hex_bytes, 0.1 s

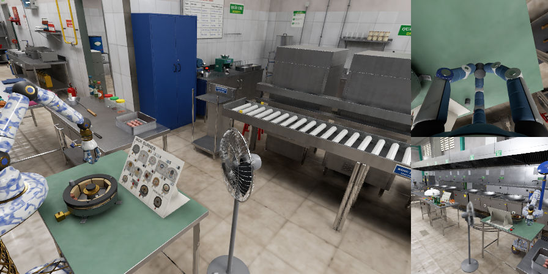R -689 797 1257, 0 100 1, 28 -1 96, 19, tips 0 -17 146, 15 9 146, -15 9 146. Base. Camera 880, 1 44 90, 100 -3 0

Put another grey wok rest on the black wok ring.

79A76C6E4800800800F9480080D7F37E77F37F381A7F37F3800800800
